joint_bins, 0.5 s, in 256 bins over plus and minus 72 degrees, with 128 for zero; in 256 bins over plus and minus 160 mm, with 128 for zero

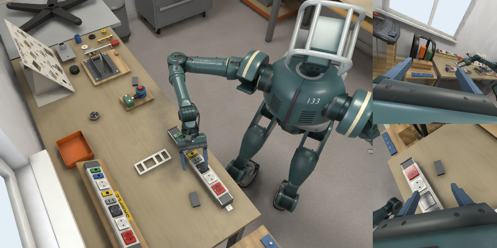R joints 77 73 -79 120 -94 51 2, 471 -224 847, 45 45 -77, 70 -71 -1, 78. L joints -7 48 61 109 -58 83 -29, 351 438 1037, 71 -70 -7, -69 -71 15, 110. Torso joints 247. Base. Camera 993 108 1893, -51 -36 -78, -56 83 -2

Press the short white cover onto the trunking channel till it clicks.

126 137 129 133 101 129 170 181 128 128 128 128 128 128 128 255 128 128 128 128
